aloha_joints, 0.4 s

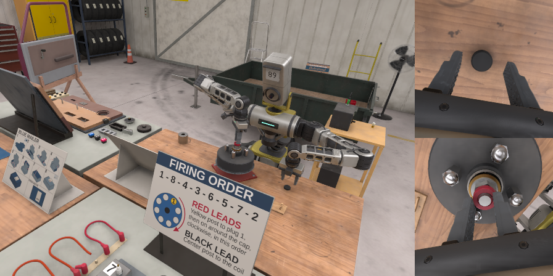R joints 135 32 -104 120 -51 82 126, 303 -85 204, 0 0 -100, -72 -69 0, 25. L joints 93 62 -93 134 -75 94 -109, 264 210 58, -26 0 -97, 2 100 0, 56. Torso joints 322. Base. Camera 1434 422 865, -75 -46 -47, -55 83 6
[1.628, 1.087, -1.616, 2.332, -1.301, 1.640, -1.911, 0.51, 2.364, 0.566, -1.823, 2.093, -0.896, 1.439, 2.200, 0.23, 0.322, 0.000, 0.000, 0.000]

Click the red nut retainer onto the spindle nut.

[1.628, 1.086, -1.616, 2.331, -1.301, 1.640, -1.911, 0.51, 2.355, 0.566, -1.829, 2.103, -0.908, 1.427, 2.206, 0.21, 0.322, 0.000, 0.000, 0.000]
